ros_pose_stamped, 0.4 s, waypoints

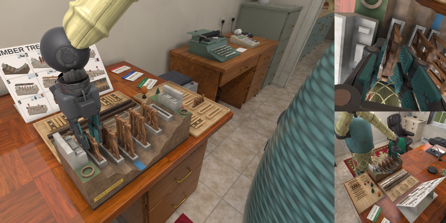R 529 269 166, 0 0 -100, 17 -99 0, 24. Base. Camera 111 330 525, 64 -50 -58, -59 -81 4
pose: {position: {x: 0.5289, y: 0.2687, z: 0.1655}, orientation: {x: -0.996, y: -0.086, z: -0.001, w: 0.001}}
gripper: {position: 0.0242}
base: {forward: 0.0000, left: 0.0000, turn_left: 0.000}

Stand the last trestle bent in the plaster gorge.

pose: {position: {x: 0.5342, y: 0.2428, z: 0.1999}, orientation: {x: -0.992, y: -0.124, z: -0.002, w: 0.000}}
base: {forward: 0.0001, left: 0.0000, turn_left: 0.000}
